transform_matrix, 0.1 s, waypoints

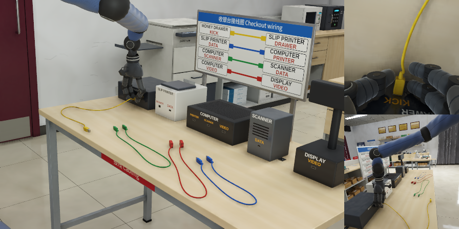R 742 -407 851, 7 0 -100, 2 100 0, 18, tips 0 -21 177, 15 19 178, -15 19 178. Base. Camera -625 -1896 1426, 70 64 -31, 68 -73 4
matrix: -0.997 0.022 0.069 0.742 0.023 1.000 0.002 -0.407 -0.069 0.003 -0.998 0.851; gripper: 0.018; thumb: 0.000 -0.021 0.177; index: 0.015 0.019 0.178; middle: -0.015 0.019 0.178
base: 0.000 0.000 0.000

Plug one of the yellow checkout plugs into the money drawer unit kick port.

matrix: -0.997 0.025 0.071 0.739 0.026 1.000 0.005 -0.407 -0.071 0.007 -0.997 0.851; gripper: 0.017; thumb: 0.000 -0.020 0.177
base: 0.001 0.000 0.000
